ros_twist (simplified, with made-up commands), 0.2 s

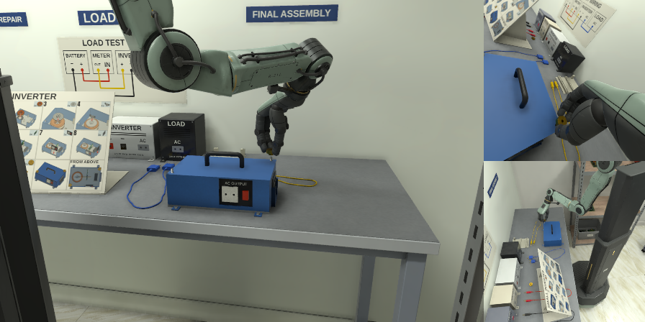R 478 265 126, 0 0 -100, -26 97 0, 17, tips 20 39 149, 31 75 149, 8 75 150, -14 52 67. Base. Camera 170 -611 381, 24 92 -30, 97 -25 0

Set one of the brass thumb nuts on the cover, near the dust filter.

twist: {linear: {x: 0.002, y: 0.001, z: -0.005}, angular: {x: -0.03, y: 0.04, z: 0.00}}
gripper: {position: 0.002}
thumb: {thumb_x: 0.000, thumb_y: 0.000, thumb_z: 0.000}
index: {index_x: 0.000, index_y: 0.000, index_z: 0.000}
middle: {middle_x: 0.000, middle_y: 0.000, middle_z: 0.000}
ring: {ring_x: 0.000, ring_y: 0.000, ring_z: 0.000}
cmd_vel: {linear: {x: 0.000, y: 0.000}, angular: {z: 0.00}}
